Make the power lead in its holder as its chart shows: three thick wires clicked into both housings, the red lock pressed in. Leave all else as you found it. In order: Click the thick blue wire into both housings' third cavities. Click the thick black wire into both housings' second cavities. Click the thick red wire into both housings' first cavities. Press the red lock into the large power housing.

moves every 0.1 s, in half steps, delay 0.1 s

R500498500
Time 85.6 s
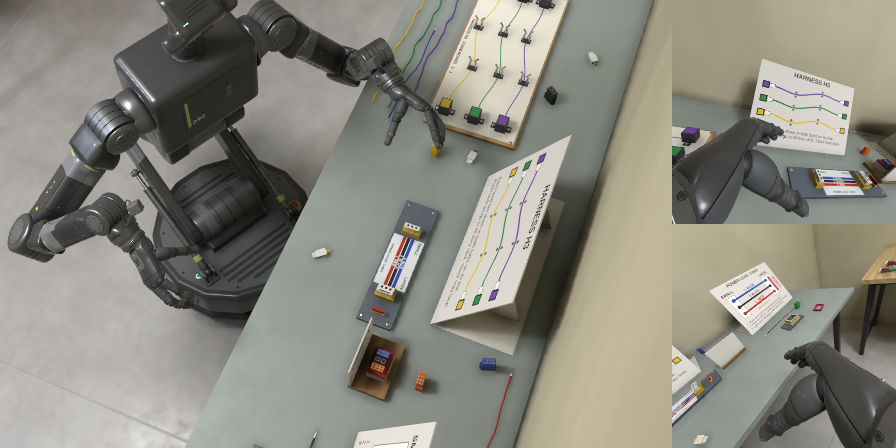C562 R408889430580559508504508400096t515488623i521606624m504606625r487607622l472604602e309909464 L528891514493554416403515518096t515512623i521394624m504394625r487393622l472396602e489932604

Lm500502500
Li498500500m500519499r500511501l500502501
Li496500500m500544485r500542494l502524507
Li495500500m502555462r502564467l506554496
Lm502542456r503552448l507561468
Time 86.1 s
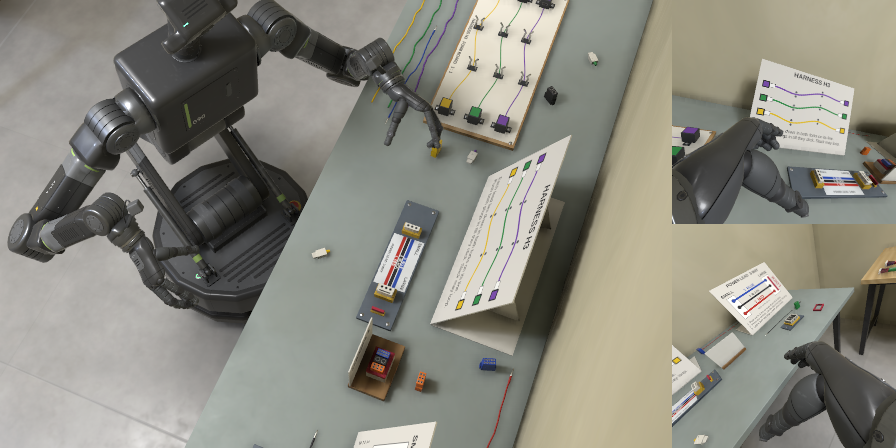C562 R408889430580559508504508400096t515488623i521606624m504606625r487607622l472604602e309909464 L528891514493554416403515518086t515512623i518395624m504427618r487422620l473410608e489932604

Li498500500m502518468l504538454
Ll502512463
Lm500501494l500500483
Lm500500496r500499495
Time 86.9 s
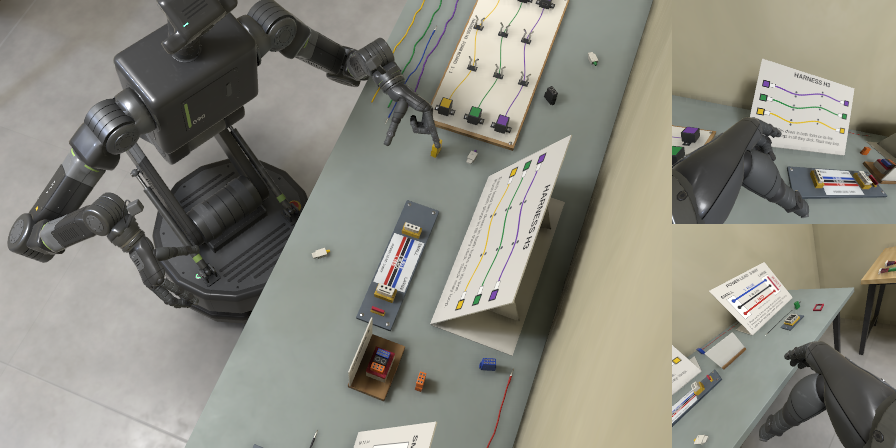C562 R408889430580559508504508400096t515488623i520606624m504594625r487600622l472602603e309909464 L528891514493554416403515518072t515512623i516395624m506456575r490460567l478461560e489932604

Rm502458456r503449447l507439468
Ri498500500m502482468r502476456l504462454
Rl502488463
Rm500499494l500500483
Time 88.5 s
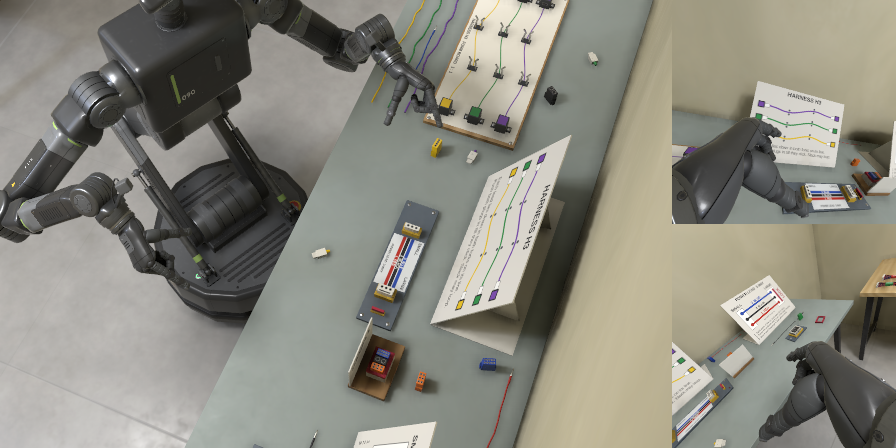C562 R408868430580559508504508400072t515488623i516605624m506544574r490540566l479539559e303884464 L528870515493553416403515518072t515512623i516395624m506456575r490460567l478461560e488913603

R501462498e492448504 L502466501e490462498
R501464498e490446503 L503466499502500501500e492460499
R503470499502500501500e492448505 L501470498e487462500
R503482499e492460505 L501482498e483474500
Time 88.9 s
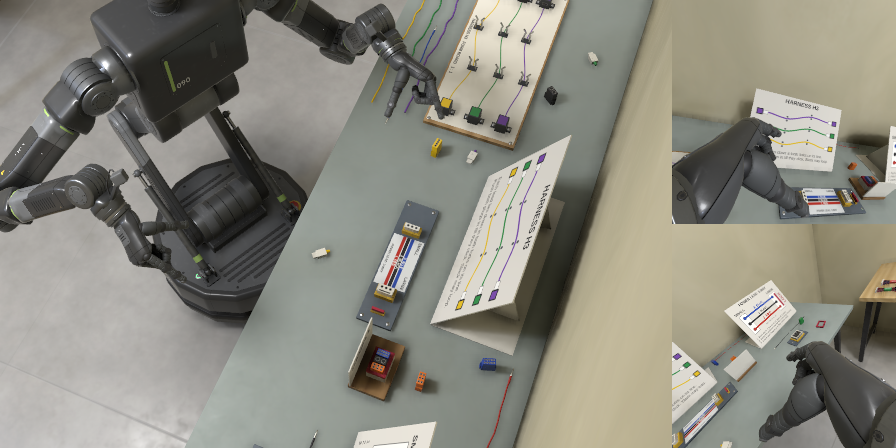C562 R408861430580559508504508400072t515488623i516605624m506544574r490540566l479539559e301872465 L528862515493554416403515518072t515512623i516395624m506456575r490460567l478461560e486905602

Re494480504 L503496499
hold
hold
hold
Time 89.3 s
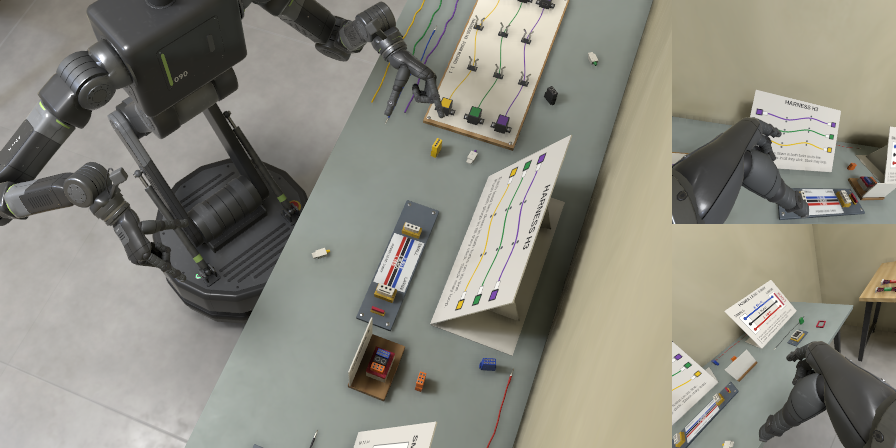C562 R408860430580559508504509400072t515488623i516605624m506544574r490540566l479539559e300867465 L528862514493554416403515518072t515512623i516395624m506456575r490460567l478461560e484902602

hold
R502498501
R503498503501498498500
R508500507503496497500
R514500514508492496500
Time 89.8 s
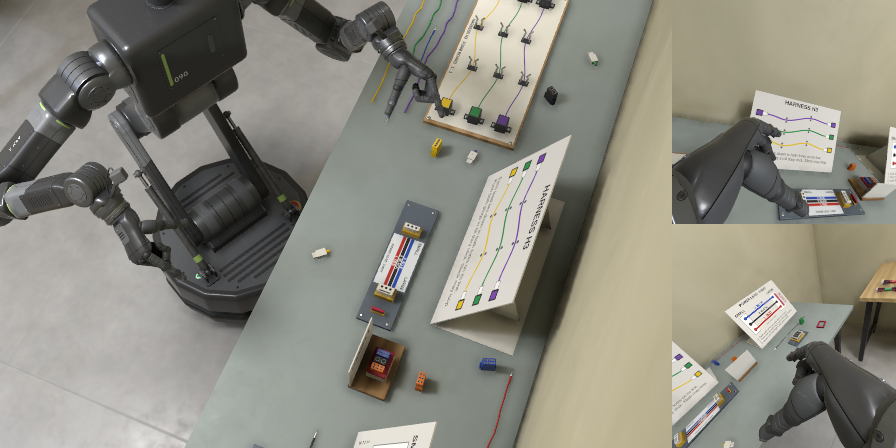C562 R408859430581559509504509400072t515488623i516605624m506544574r490540566l479539559e300867465 L528862514493554416403515518072t515512623i516395624m506456575r490460567l478461560e484902602

R520500520511490493500
R524496526515486488500
R531496533518484485500
R533492538521480484500e508506496
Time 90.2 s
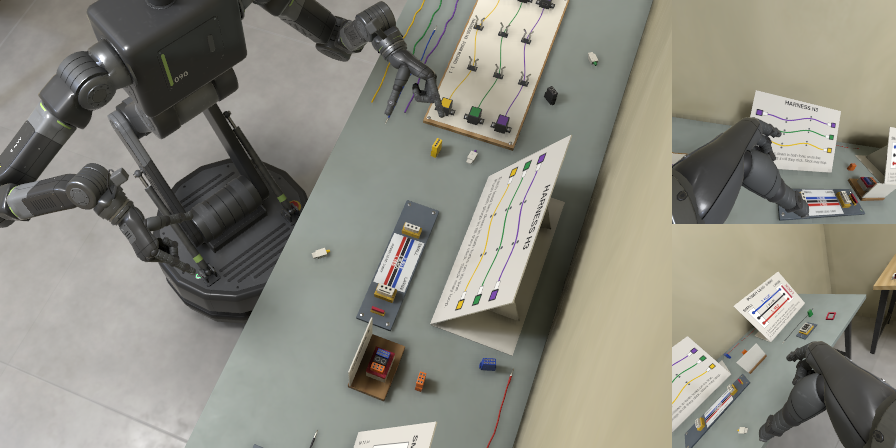C562 R412859434583553519512516402072t515488623i516605624m506544574r490540566l479539559e301868465 L528861514493554416403515518072t515512623i516395624m506456575r490460567l478461560e484902602

R535488543524478481500e508504495
R536482547527478478500e510508495
R538476552531476473500e515512495
R538464552535476470500e517512494
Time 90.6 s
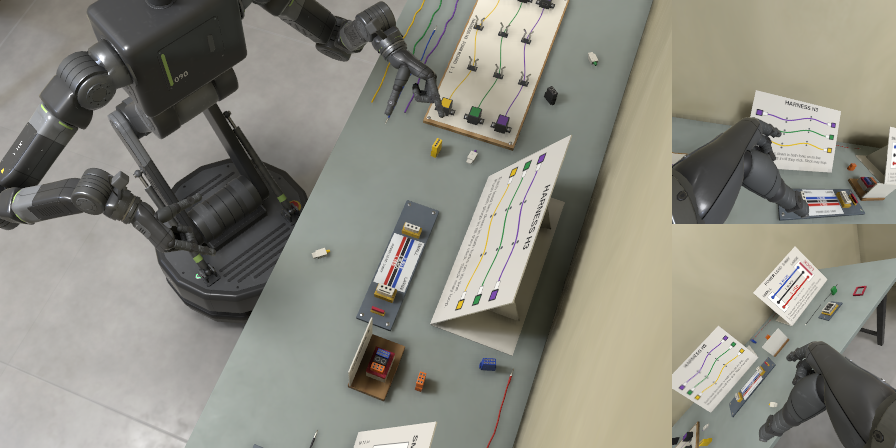C562 R419857444584537539529529409072t515488623i516605624m506544574r490540566l479539559e304870464 L528862514493554416403515518072t515512623i516395624m506456575r490460567l478461560e484902602

R534458551538476467500r500501500e517514495
R531448548540476466500e520514492
R529442543545476463500e522516491
R526434533550478463500e525514490
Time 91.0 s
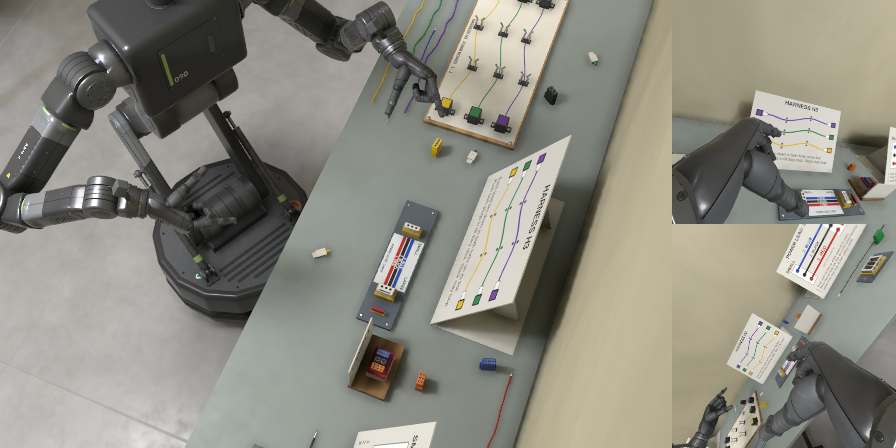C562 R425849454582509557549541423072t515488623i516605624m506544574r490540566l479539559e307873463 L528861514493554416403515518072t515512623i516395624m506456575r490460567l478461560e484902602

R522430521552482462500e527514491
R518426509556484463500e528514489
R515428495560486465500e529514490
R513432481564488466500e532514488
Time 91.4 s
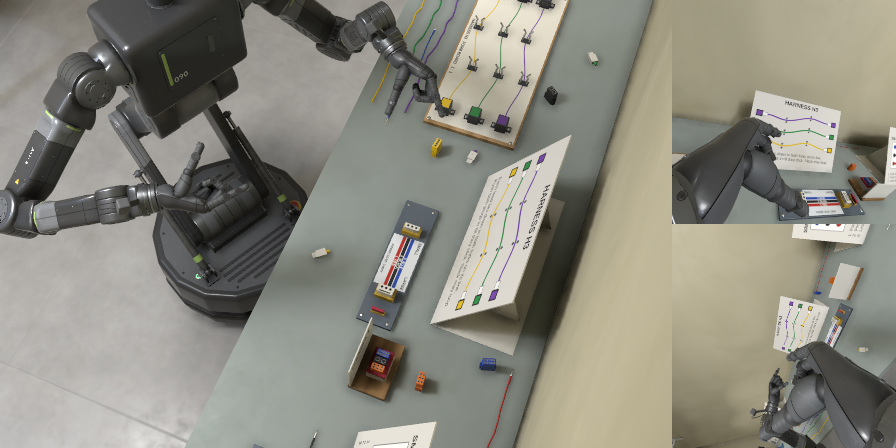C562 R431831461567460563573548452072t515488623i516605624m506544574r490540566l479539559e313875460 L528862514493554416403515518072t515512623i516395624m506456575r490460567l478461560e484902602

R515442465567492469500e532512488
R520452452572494473500e535512487
R526464441573496480500e537508486
R531482435575496487500e537508486
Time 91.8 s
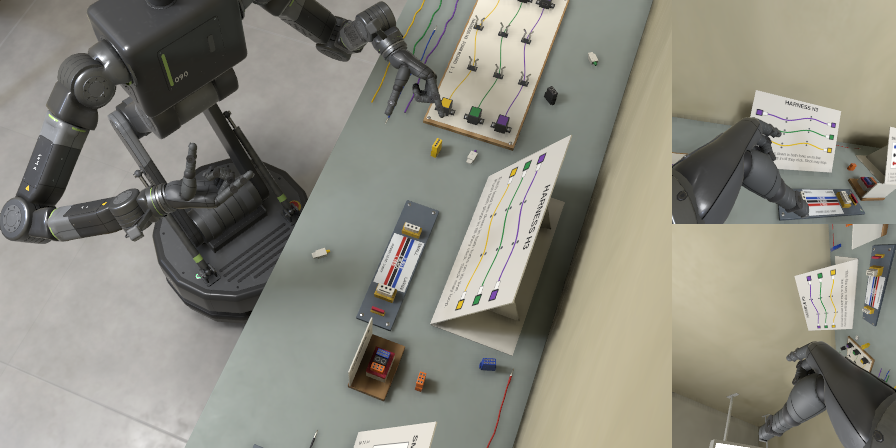C562 R433817453550422537587546480072t515488623i516605624m506544574r490540566l479539559e320878457 L528861514493554416403515518072t515512623i516395624m506456575r490460567l478461560e484902602

R538502433575498494500e535504485
R546520434575498500500
R553536438574498506500
R558550447574496513500e540498485
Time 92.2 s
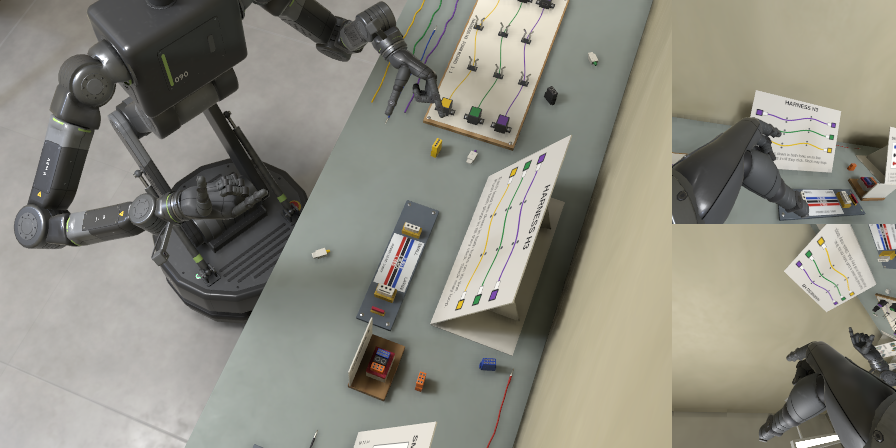C562 R439815440544410498590544503072t515488623i516605624m506544574r490540566l479539559e328879454 L528862514493554416403515518072t515512623i516395624m506456575r490460567l478461560e484902602

R563560462572494518500e540496485
R565570479571490522500e540494483
R564572494570486524500e540490483
R560572510567484527500e539488482
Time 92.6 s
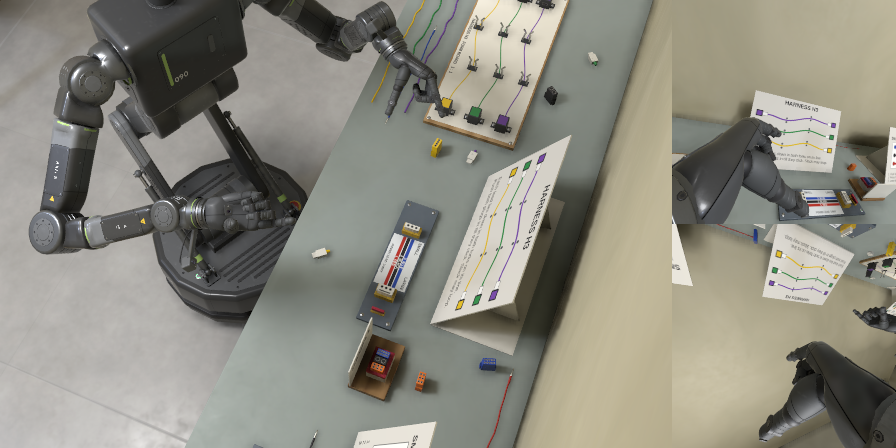C562 R454829427554432451584543533072t515488623i516605624m506544574r490540566l479539559e336879451 L528862514493554416403515518072t515512623i516395624m506456575r490460567l478461560e484902602

R556566527564482528500e540484483
R551566540561480531500e540484485
R545558551557478530500e540482485
R539552561555478531500e538480484
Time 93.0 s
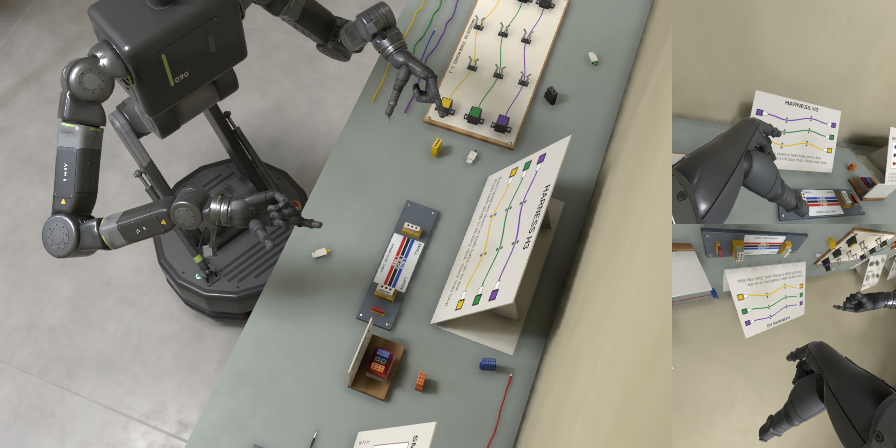C562 R467846431571471436570536562072t515488623i516605624m506544574r490540566l479539559e345877448 L528862514493554416403515518072t515512623i516395624m506456575r490460567l478461560e484902602

R530546569550478531500e537480486
R522538572544478531500
R513532573540478530500
R505526572536478528500
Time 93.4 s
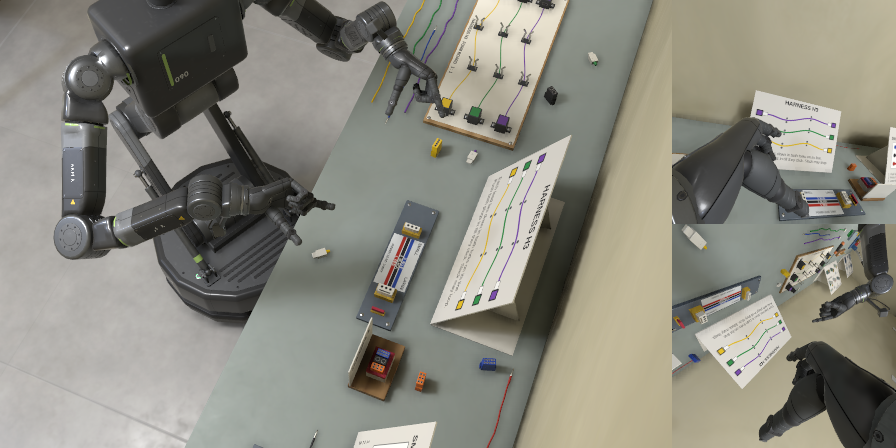C562 R474857443582507443554525580072t515488623i516605624m506544574r490540566l479539559e352873445 L529862514493554416403515518072t515512623i516395624m506456575r490460567l478461560e484902602

R500522570533478527500
R498516563527480525500e524482492
R494512557524482522500e522482493
R491508552520484520500e519484494
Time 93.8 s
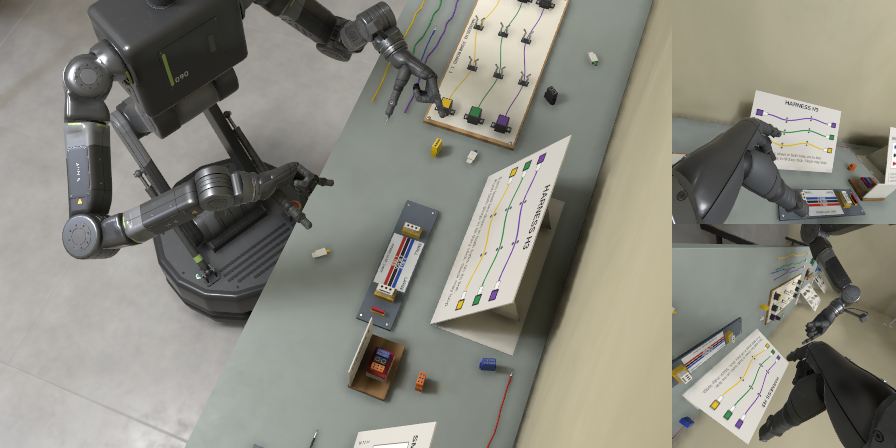C562 R476864460585538463535511593072t515488623i516605624m506544574r490540566l479539559e358870444 L529862514493554416403515518072t515512623i516395624m506456575r490460567l478461560e484902602

R490506545516486519500e517488495
R491504537513488516500e514490497
R491502529511490510500e510492497
R492500521508492507500
